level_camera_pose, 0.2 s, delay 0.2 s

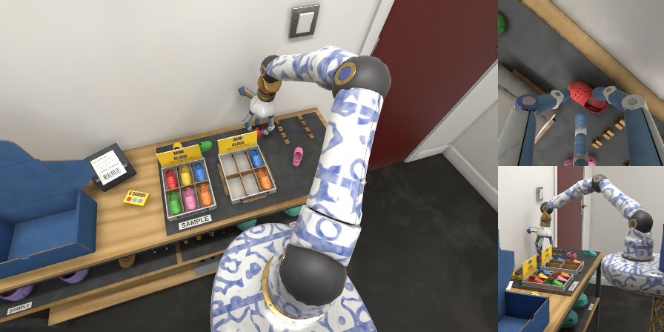R 29 675 630, -16 99 1, 89 14 44, 39, tips 0 -27 147, 24 14 146, -24 14 146. Base. Head -17 56. Camera 733, 0 83 56, 100 0 0
R507669407484599501589514544039t500500500i500500500m500500500 B500500500 E500500

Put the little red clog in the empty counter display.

R507672407484599501589514544023t500510500i491495500m506497500
